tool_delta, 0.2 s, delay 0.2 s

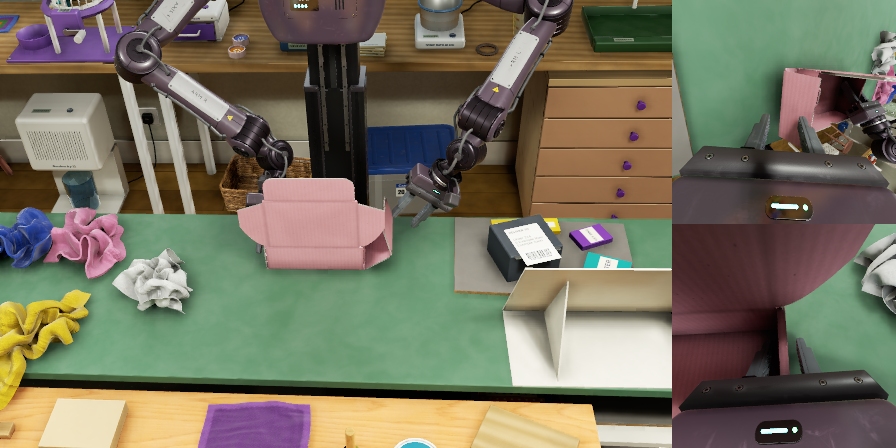R -207 1177 1304, -9 76 -65, -100 -7 6, 35. L 99 1108 1315, -58 82 3, -81 -58 5, 40. Base. Camera 1203, -3 65 76, 100 5 0

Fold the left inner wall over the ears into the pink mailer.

R496500508500503500500 L501493548491500499500 B500500500
